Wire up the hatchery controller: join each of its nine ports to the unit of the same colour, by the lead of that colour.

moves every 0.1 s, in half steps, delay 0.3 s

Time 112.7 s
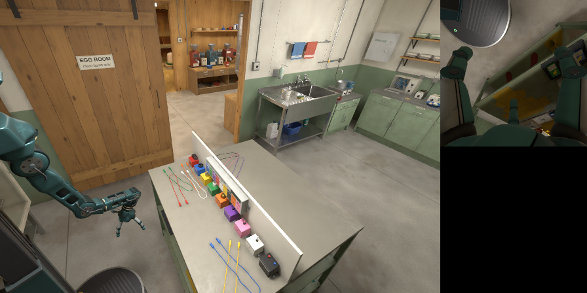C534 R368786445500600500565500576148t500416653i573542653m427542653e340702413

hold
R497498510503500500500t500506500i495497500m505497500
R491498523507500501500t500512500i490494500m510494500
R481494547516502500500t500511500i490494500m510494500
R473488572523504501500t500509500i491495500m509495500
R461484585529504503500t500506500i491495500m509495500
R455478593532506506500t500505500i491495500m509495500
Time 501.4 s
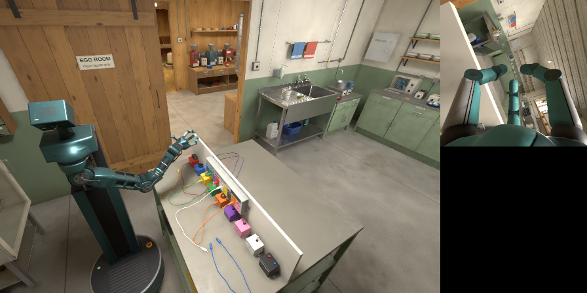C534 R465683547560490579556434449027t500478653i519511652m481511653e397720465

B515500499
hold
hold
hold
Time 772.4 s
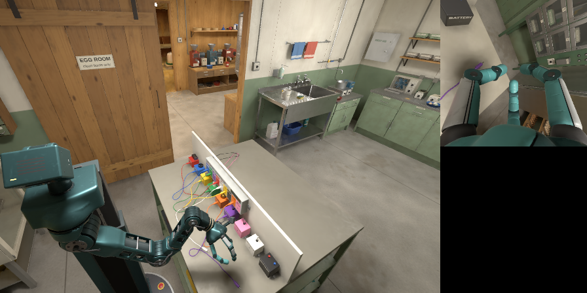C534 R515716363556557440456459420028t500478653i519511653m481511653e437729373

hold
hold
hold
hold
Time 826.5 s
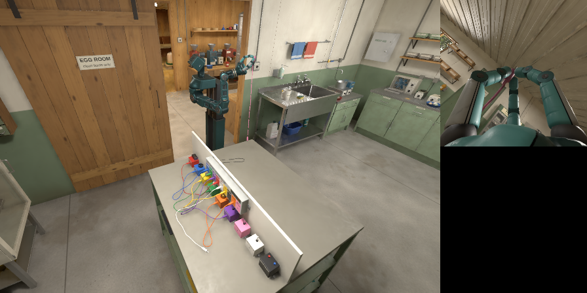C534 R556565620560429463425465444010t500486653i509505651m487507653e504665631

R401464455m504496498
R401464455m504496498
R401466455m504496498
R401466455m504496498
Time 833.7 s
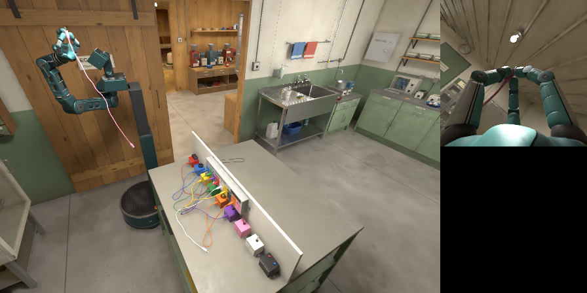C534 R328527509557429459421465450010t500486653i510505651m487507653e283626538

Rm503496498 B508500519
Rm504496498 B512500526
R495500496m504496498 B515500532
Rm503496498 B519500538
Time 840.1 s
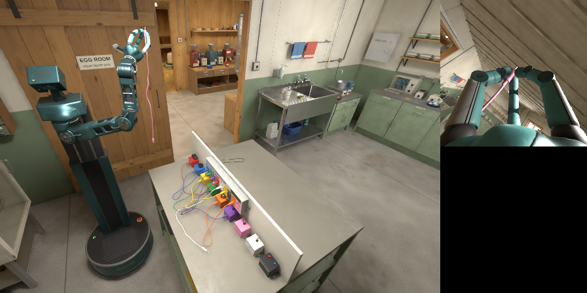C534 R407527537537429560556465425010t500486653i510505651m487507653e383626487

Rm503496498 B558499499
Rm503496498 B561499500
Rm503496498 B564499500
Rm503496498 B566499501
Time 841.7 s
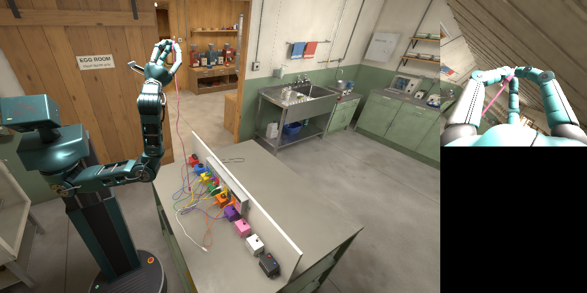C534 R462527438536429560557465425010t500486652i510505651m487508653e439626388

Rm503496498 B573500503
Rm503496498 B571500503
Rm503496498 B569500502
Rm503496498 B566500502
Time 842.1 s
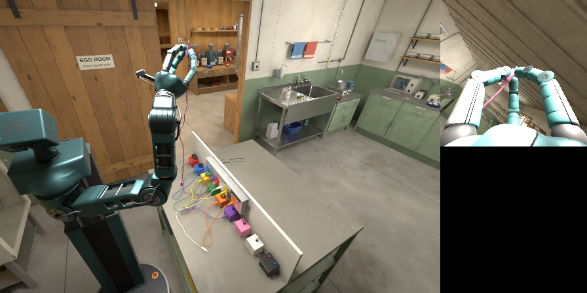C534 R478527411536429561557465426010t500486652i510505651m487508653e455626361

Rm503496498 B564500502
Rm503496498 B561500502
Rm503496498 B557500502
Rm503496498 B554500502
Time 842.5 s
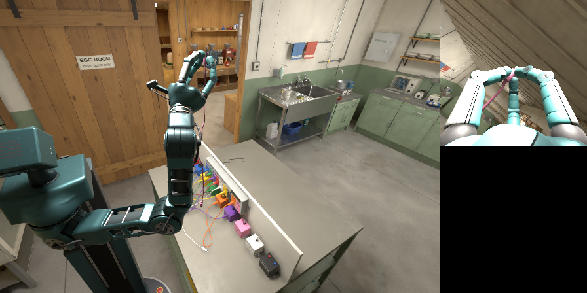C534 R492527387535429561558465426010t500486652i510505651m487508653e469626336

Rm503496498 B550500501
Rm503496498 B546500501
Rm503496498 B542500501
Rm503496498 B538500501
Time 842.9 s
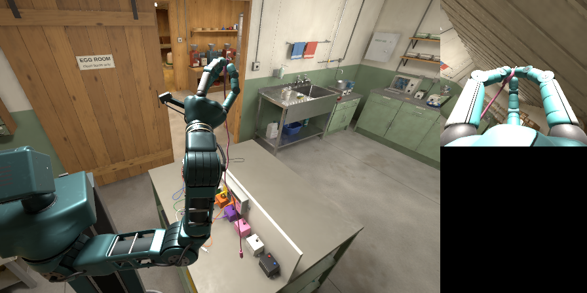C534 R503527369535429561558465426010t500486652i510505651m487508653e479626321

Rm503496498 B534500501
Rm503496498 B529500501
Rm503496498 B524500501
Rm503496498 B519500500
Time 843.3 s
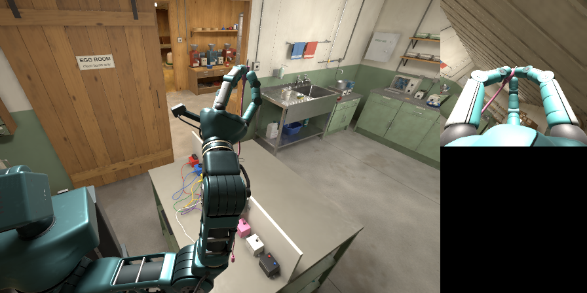C534 R512527353535429561558465426010t500486652i510505651m487508653e488626306

Rm503496498 B514500500
Rm503496498 B509500500
Rm503496498
Rm503496498
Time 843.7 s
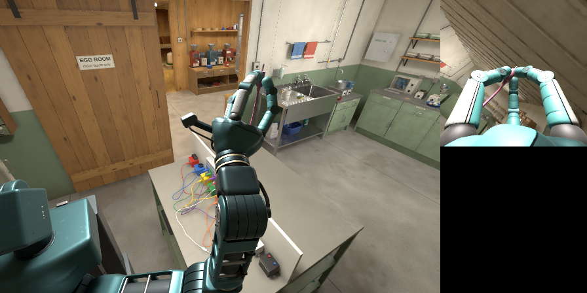C534 R518527344535429561558465427010t500486652i510505651m487508653e494626296

Rm503496498
Rm503496498
Rm503496498
Rm503496498
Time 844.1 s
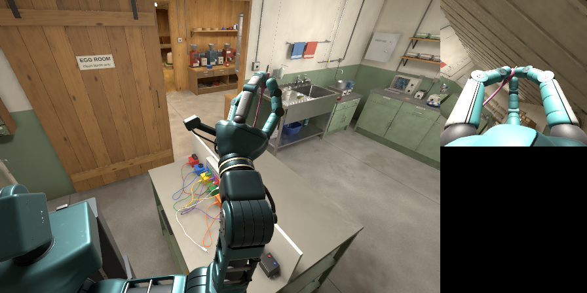C534 R518527343534429561559465427010t500486652i510505651m487508653e495626295

Rm503496498
Rm503496498
Rm503496498
Rm503496498
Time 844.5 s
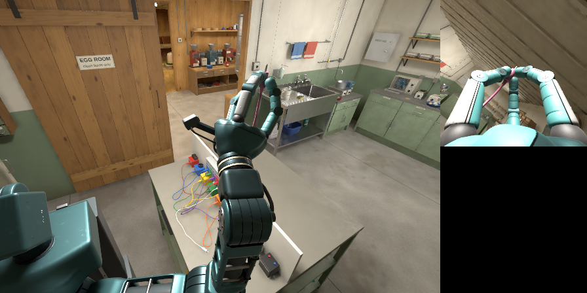C534 R518527343535429561558465427010t500486652i510505651m487508653e495626295

Rm503496498
Rm503496498
Rm503496498
Rm503496498
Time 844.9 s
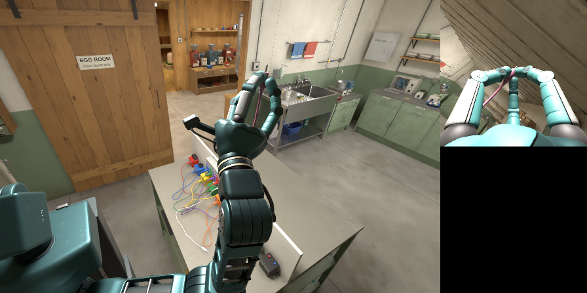C534 R518527343535429561558465427010t500486652i510505651m487508653e495626295

Rm503496498
R500506500m503496498e500508500
R500522500m503496498e500522500
R500538500m503496498e500538500
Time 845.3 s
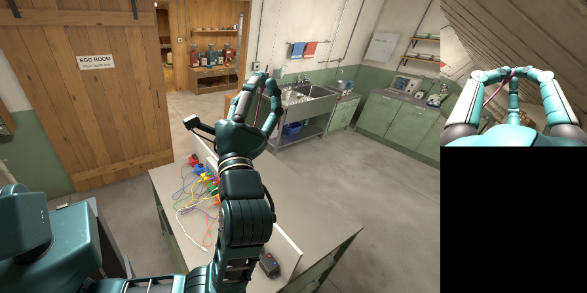C534 R518527343535429561558465427010t500486652i510505651m487508653e495626295

R500550500m503496498e502550501
R500552500m503496498e503552500
R498546499m503496498e501546498
R498540499m503496498e500542500
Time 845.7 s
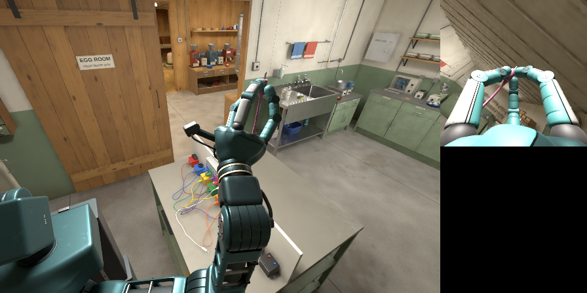C534 R518533343535429561558465427010t500486652i510505651m487508653e495634295

R498534499m503496498e498534499
R500522500m503496498e497522500
Rm503496498
Rm503496498
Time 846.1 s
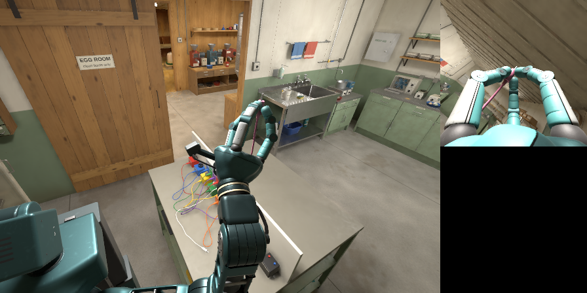C534 R518543343535429561558465427010t500486652i510505651m487508653e495643295

Rm503496498
Rm503496498
Rm503496498
Rm503496498
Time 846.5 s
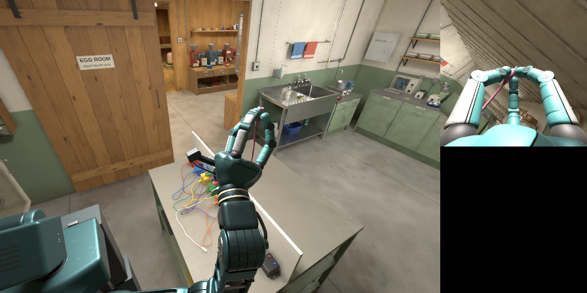C534 R518544343534429561558465427010t500486652i510505651m487508653e495644295

Rm503496498
Rm504496498
R500502506m504496498
R510516525496496502500m503496498
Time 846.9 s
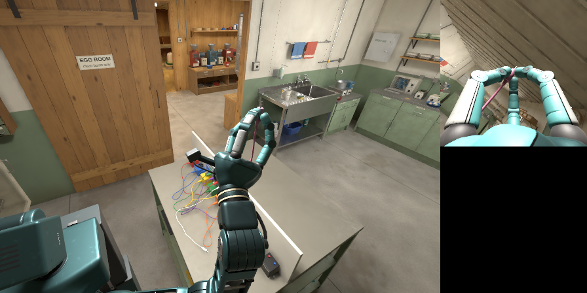C534 R519545343535429561558465427010t500486652i510505651m487508653e495644295

R524532546493490502500m503496498
R538544566492486503500m503496498
R545552580489486504500m504496498
R545558586488484505500m504496498
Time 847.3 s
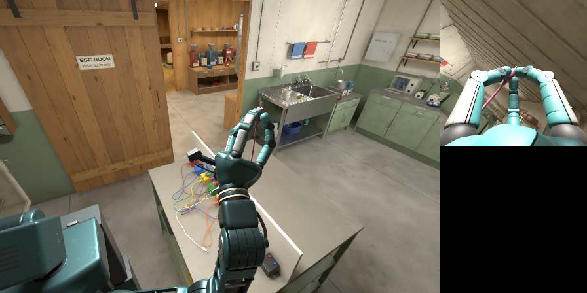C534 R520547346534430563560464428010t500486652i510505651m487508653e495645298

R543562582488484505500m503496498
R537568571490488505500m503496498
R530578557492492503500m503496498
R525592545m504496498
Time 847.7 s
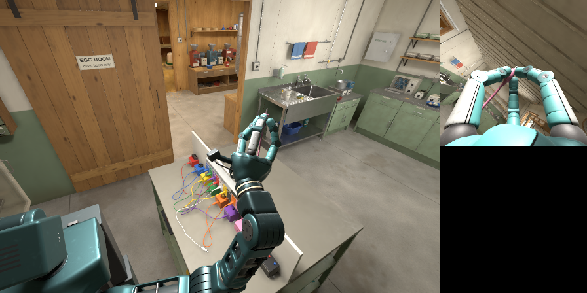C534 R529558363528436572569461439010t500486652i510505651m487507653e495647308

R518600534499498502500m504496498
R514602527m503496498
R509594521m503496498
R502576513m503496498
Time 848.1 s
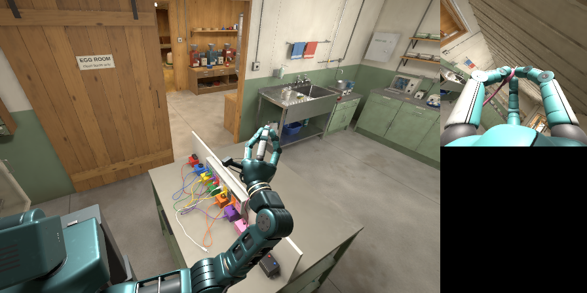C534 R535576375525440576572460444010t500486652i510505651m487507653e496660314

R498558506m504496498
R496538499m504496498
R496526499m504496498
R497514497m504496498
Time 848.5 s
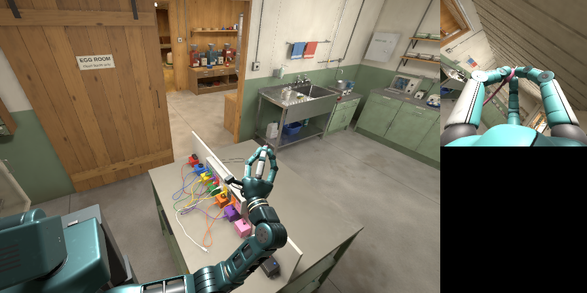C534 R536595379525440576573460444010t500486652i510505651m487507653e495676316

R498508499m503496498
R498504499m503496498
R497506500m504496498
Rm504496498
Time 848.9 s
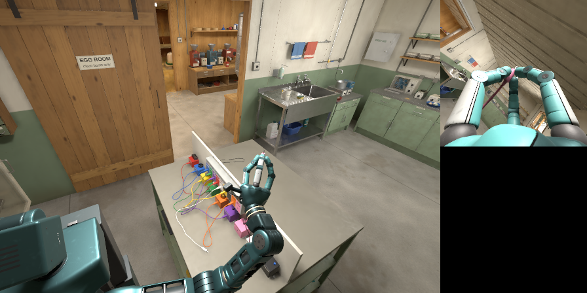C534 R536600379525440576573460444010t500486652i510505651m487507653e494679316

R500504500m504496498
R500504500m504496498
R498506499m504496498
R498506499m504496498
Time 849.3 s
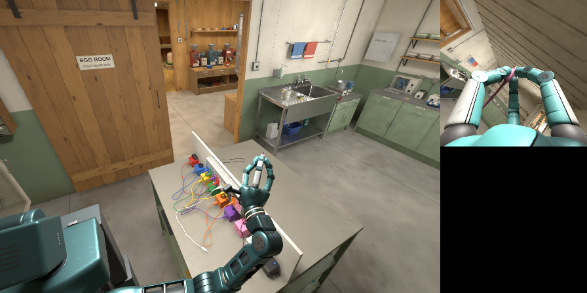C534 R536601379525440576573460444010t500486652i510505651m487507653e494680316

R498506499m504496498
R498504499m504496498
R498504499m504496498
R498504499m504496498
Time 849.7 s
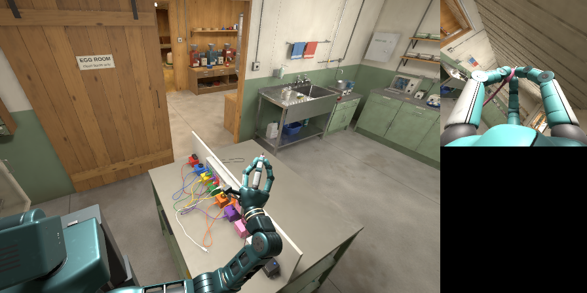C534 R536602379525440576573460444010t500486652i510505651m487507653e494682316

R497504500m504496498
R499504502m504496498
R499506502m504496498
R498506499m504496498
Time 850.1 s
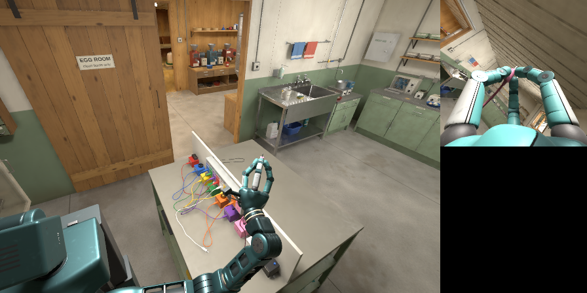C534 R535603379525440576573460444010t500486652i510505651m487507653e494683316

R498504499m504496498
R498504499m504496498
R498506499m504496498
R497506497498498499500m504496498
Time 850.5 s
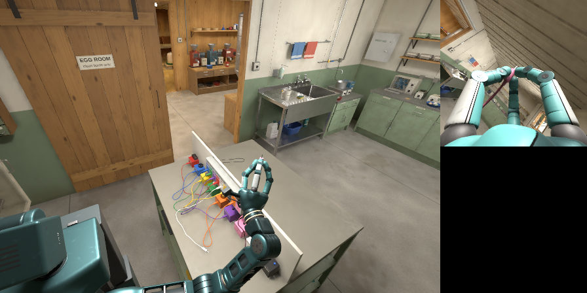C534 R535604379525440576573460444010t500486653i510505651m487507653e493684316

R493508496m504496498
R482516493500496500500m504496498
R469528487500492500500m504496498
R453540478500490500500m504496497
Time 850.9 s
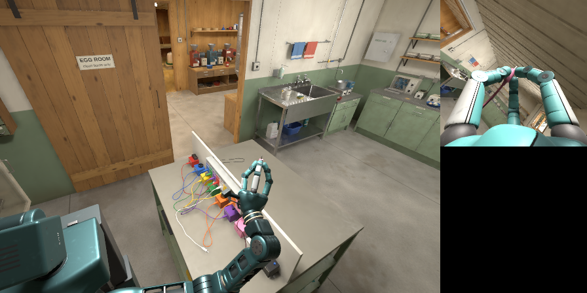C534 R535605379525440576573460445010t500486653i510505651m487507653e493685316

R442548472500486500500m504496497
R435554468500484500500m504496498
R440550472500486500500m503496498
R463532484500492500500m503496498
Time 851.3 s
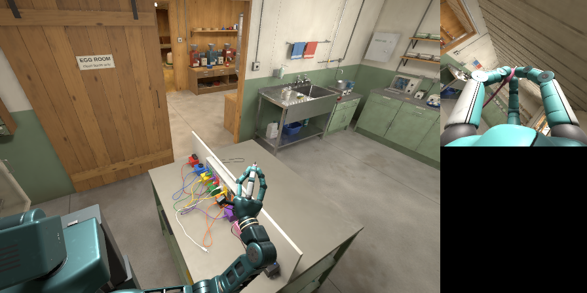C534 R527612375520440578576460449010t500486653i510505651m487507653e491695313

R487510494m504496498
Rm504496498
Rm504496498
Rm504496498
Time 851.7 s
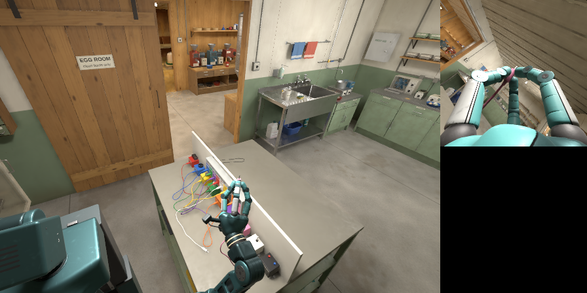C534 R517621370515441579580460455010t500486652i510505651m487507653e487704310

R500500500m504496498
Rm504496498
R500498500m504496498
Rm504496498
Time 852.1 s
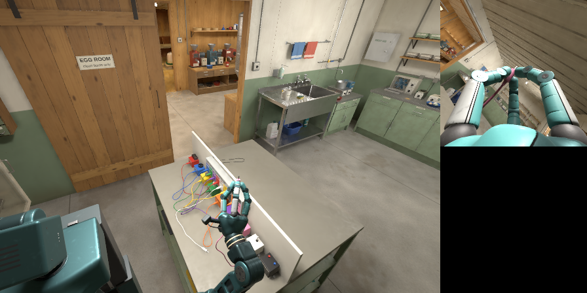C534 R517621370514441579580460455010t500486652i510505651m487507653e488703310

Rm504496498
Rm504496498
Rm504496498
Rm504496498
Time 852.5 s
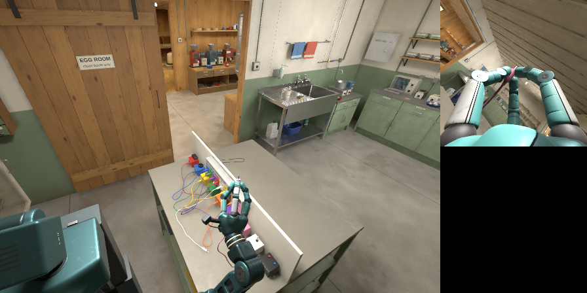C534 R517621370514441579580460455010t500486652i510505651m487507653e488703310

Rm504496498
R488508495500496500500m504496498
R465530483500490500500m504496498
R442550472500488500500m504496498
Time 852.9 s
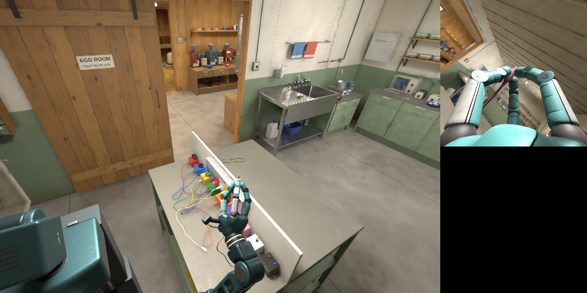C534 R517621370514441579580460455010t500486652i510505651m487507653e488703310

R432558471501488498500m504496497
R431558476501488498500m504496497
R433562480500492500500m504496498
R434564485m504496498
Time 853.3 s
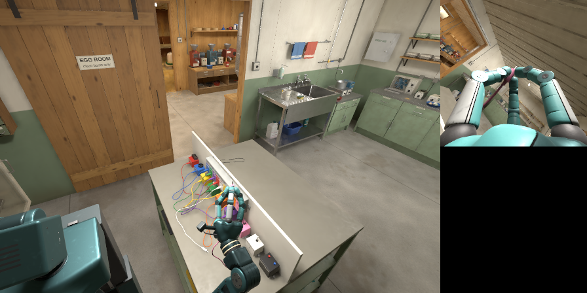C534 R509628366509441580583460460010t500486652i510505651m487507653e482713308

R434564488m504496498
R434564488t500504498i499500499m505495497
R435566490498498499500t500505498i499499499m505495497
R440566499496498499500t500504498m504495497
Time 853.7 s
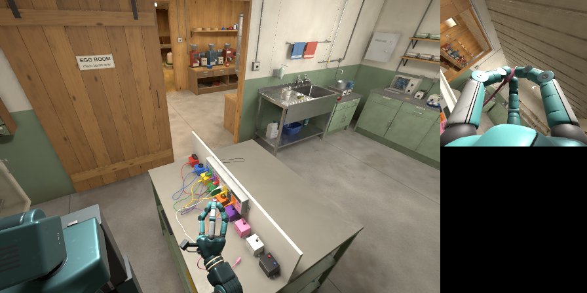C534 R494641362506440580584460464010t500486652i510505651m487507653e471727305

R450566512493498499500i501500501m504496498
R458568527489498501500m504496498
R469570542483500501500m503496498
R474568552482500500500m504496498
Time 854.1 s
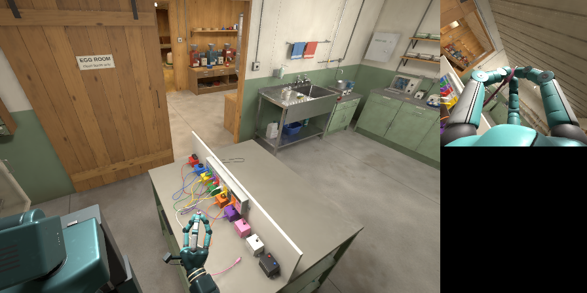C534 R481655361506442581584460465009t500486652i509505650m487507653e456739303

R477568554480500502500m504496498
R483568554479502503500m504496498
R491566550476504503500m504496498
R503562549476510503500m504496498
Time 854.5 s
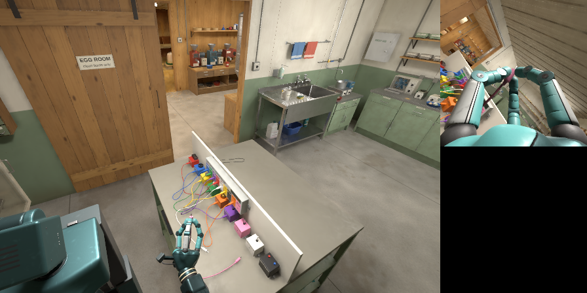C534 R474670370506451587585456470010t500486652i510506651m487507653e446744306

R519558545476516506500m504495497
R532554540474522509500i499499499m505495497
R538550538474526509500t500504498m506495497
R541548538474526509500m505495497
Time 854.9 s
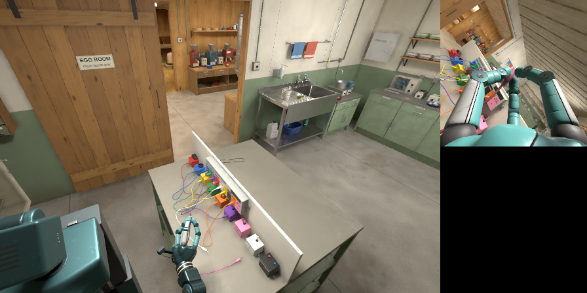C534 R473683380510464593585454473010t500486652i510506651m487508653e441745307

R541548538474526509500m505495497
R541548538472526508500m505495497
R540548539474528509500m505495497
R541550538474528509500m505495497
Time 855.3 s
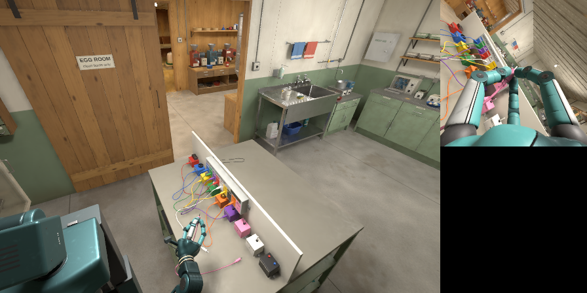C534 R482696390531485594582454466009t500486652i509505650m487507653e440745311

R541550535475526510500m505495497
R544550532477524512500m505495497
R546552526480524514500m505495497
R546552523483524517500m505495497
